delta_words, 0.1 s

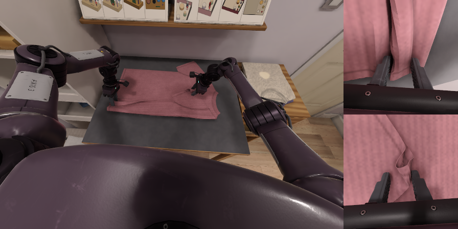R 142 629 505, -32 93 20, 7 -18 98, 36. L -362 637 425, -17 93 -32, -9 -34 -94, 35. Base. Head 11 62. Camera 661, 0 88 47, 100 0 0

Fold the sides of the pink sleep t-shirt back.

R right 1 up 1 away 7 tipaway 2 L right 1 down 1 away 9 cw 1 open 3 B500500500
